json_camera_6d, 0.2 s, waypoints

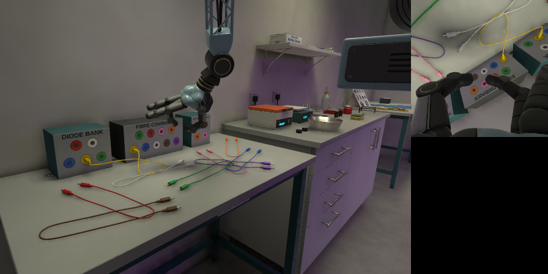R -95 -37 918, -50 74 45, -85 -35 -38, 24, tips 0 -25 158, 30 125 157, 0 22 160, -30 125 157. Camera 330, 2 -97 -24
{"arm": {"position": [-0.095, -0.037, 0.918], "rotation": [0.128, 0.574, -0.809, -0.855, -0.350, -0.384], "gripper": 0.024, "thumb": [0.000, -0.025, 0.158], "index": [0.030, 0.125, 0.157], "middle": [0.000, 0.022, 0.160], "ring": [-0.030, 0.125, 0.157]}}

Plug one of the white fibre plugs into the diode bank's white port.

{"arm": {"position": [-0.098, -0.003, 0.926], "rotation": [0.043, 0.602, -0.798, -0.956, -0.207, -0.207], "gripper": 0.025, "thumb": [0.000, -0.025, 0.158], "index": [0.030, 0.125, 0.157], "middle": [0.000, 0.024, 0.160], "ring": [-0.030, 0.124, 0.157]}}
